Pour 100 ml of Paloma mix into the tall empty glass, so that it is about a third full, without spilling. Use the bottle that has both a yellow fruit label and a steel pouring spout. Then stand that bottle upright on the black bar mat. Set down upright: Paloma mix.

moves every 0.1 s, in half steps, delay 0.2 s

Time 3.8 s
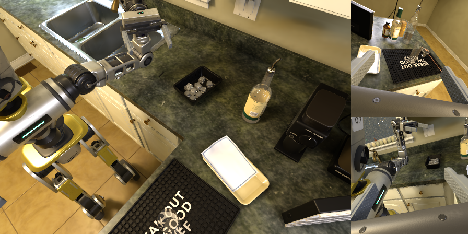C557 R397600278546513588588507453110e345660229 L475601374531528409407488464110e451657436

hold
E508494
E524482
E537473
E535474
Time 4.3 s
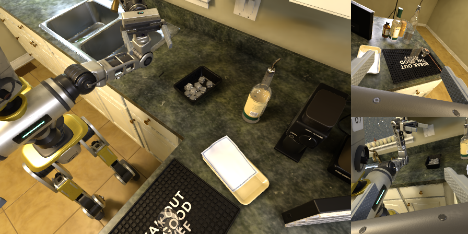C557 R397600278546513588588507453110e345660229 L475601374531528409407488464110e451657436

hold
hold
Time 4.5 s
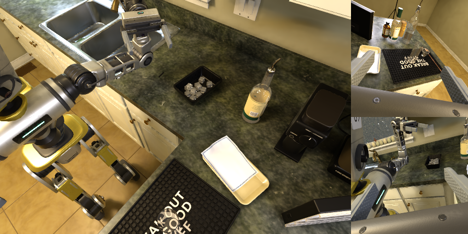C557 R397600278546513588588507453110e345660229 L475601374531528409407488464110e451657436

hold
hold
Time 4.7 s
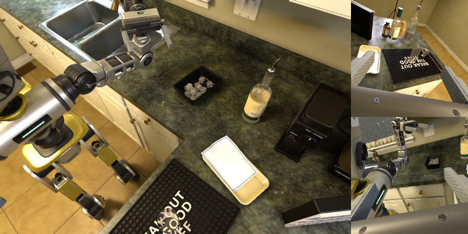C557 R397600278546513588588507453110e345660229 L475601374531528409407488464110e451657436

hold
hold
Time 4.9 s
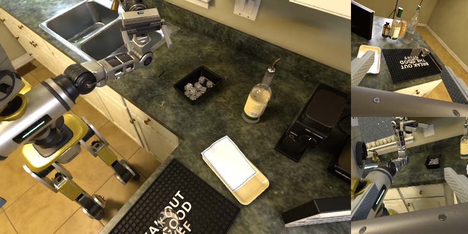C557 R397600278546513588588507453110e345660229 L475601374531528409407488464110e451657436

L502502501
L519510507502496501500
L540522515504490501500
L558534520505486503500
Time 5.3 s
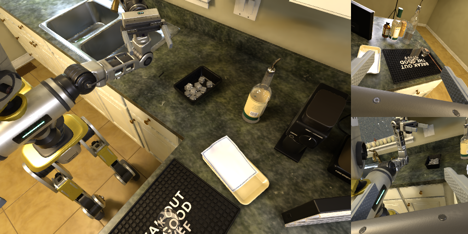C557 R397600278546513588588507453110e345660229 L476601375532528409408488464110e451657436

L569542523507482502500
L578550525507480502500
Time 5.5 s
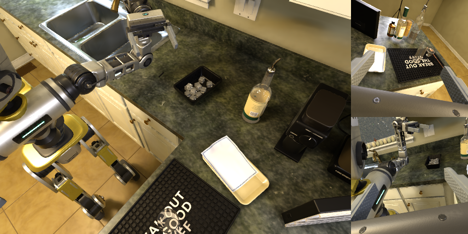C557 R397600278546513588588507453110e345660229 L481604377536530411409488460110e451658436

L583558526509480503500
L585562525509478503500
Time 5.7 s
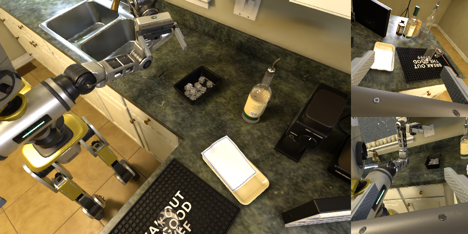C557 R397600278546513588588507453110e345660229 L487608378540531414412488455110e450660435

L583564521509478502500
L581566520506478500500
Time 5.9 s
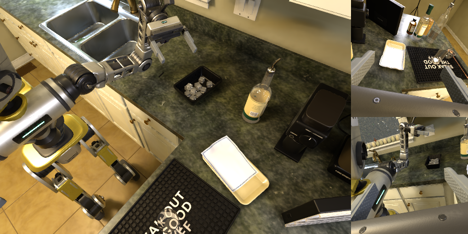C557 R397600278546513588588507453110e346660229 L498616382547536419416489447110e449663435

L580566518506478500500
L579568514508478500500
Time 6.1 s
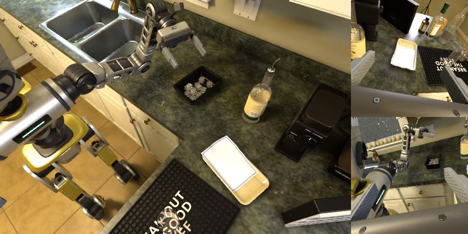C557 R397600278546513588588507453110e346660229 L507623384553538424421490440110e448665435

L579570512508480500500
L578570510506480500500e490508503
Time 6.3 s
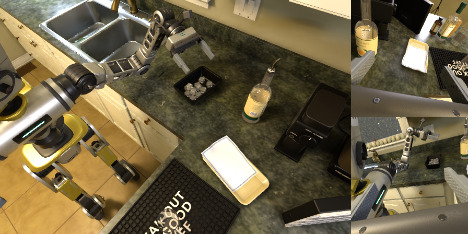C557 R397600278546513588588507453110e346660229 L516630386559540430426491433110e446668434

L577570506506480500500
L578568502506480498500
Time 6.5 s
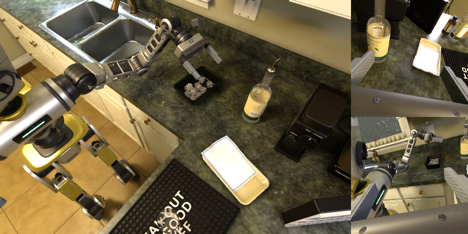C557 R397600278546513588588507453110e346660229 L522636387562542434430493429110e445670434

L577566500505480496500
L570560496505482496500
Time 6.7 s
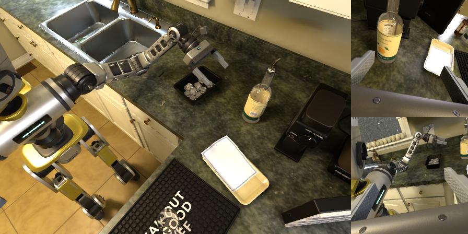C557 R397600278546513588588507453110e346660229 L533645388568544441436495423110e444670435

L560550491504484499500
L549536488504486499500
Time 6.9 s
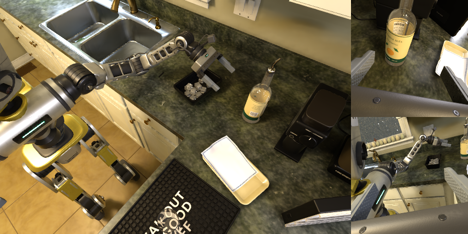C557 R397600278546513588588507453110e346660229 L541653388572545447442498419110e445670434

L538524489501490498500
L521512492499494498500
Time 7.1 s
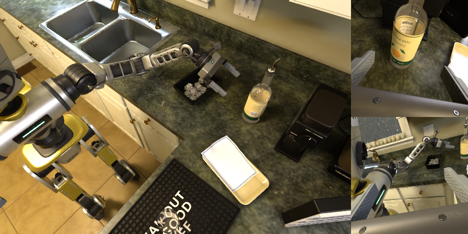C557 R397600278546513588588507453110e346660229 L547658386575545452446499416110e446669434

hold
L499498498
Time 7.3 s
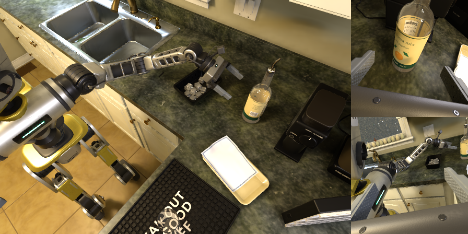C557 R397600278546513588588507453110e346660229 L550661385577545454449500414110e448668433

hold
L502502499
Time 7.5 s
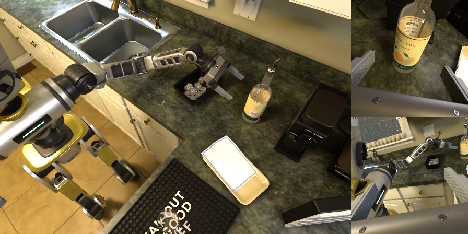C557 R397600278546513588588507453110e346660229 L551660385577545455449500414110e448668433

L514506492
L528510483
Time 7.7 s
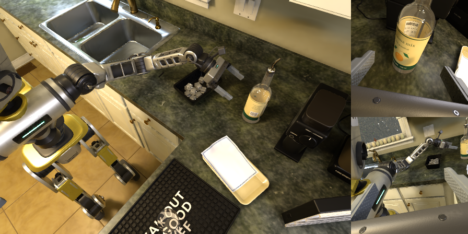C557 R397600278546513588588507453110e346660229 L551660385577545455449500414110e448668433

L543516475
L550522471
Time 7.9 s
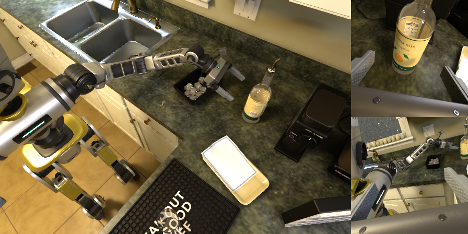C557 R397600278546513588588507453110e346660229 L553661384577545455449500414110e449667433

L555522469
L559520468500500500500
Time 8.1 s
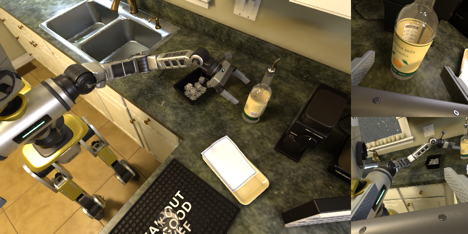C557 R397600278546513588588507453110e346660229 L558663381577545454449500414110e452665431

L555514469
L546510472
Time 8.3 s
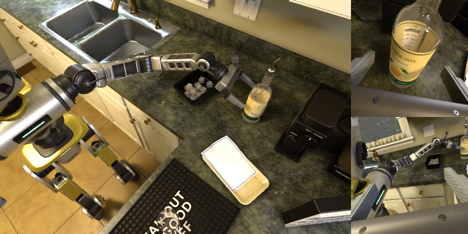C557 R397600278546513588588507453110e346660229 L564666378577545454449500414110e456662429

L535506477
L525504484
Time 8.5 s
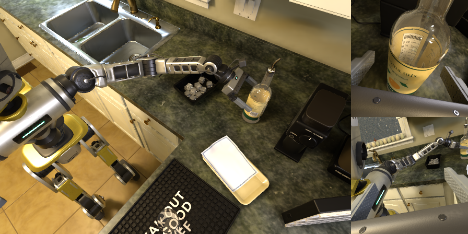C557 R397600278546513588588507453110e346660229 L570667374577545454449500414110e460661423

L514502490
hold
